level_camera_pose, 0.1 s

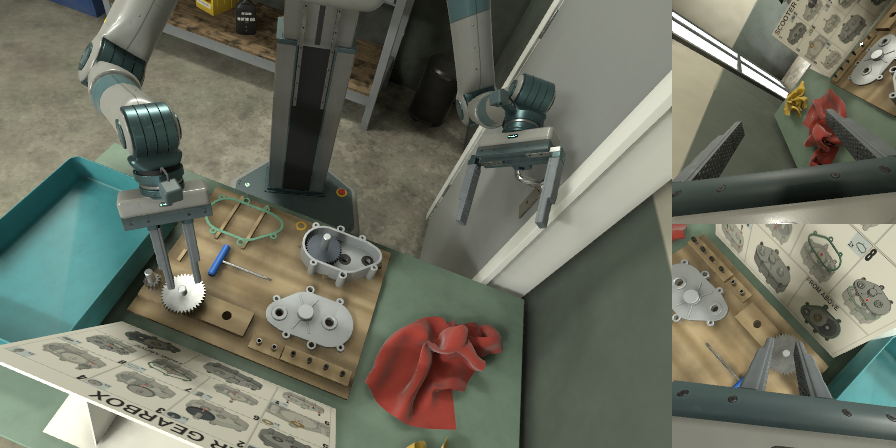R -152 649 333, 16 89 -42, -93 0 -36, 32. L 374 489 413, -28 36 -89, -57 68 46, 128. Base. Camera 757, 14 79 59, 98 -18 0
R462662333516589458407500464032 L593622353472536411443568546128 B500500500

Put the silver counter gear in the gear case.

R460665333516589458406500465032
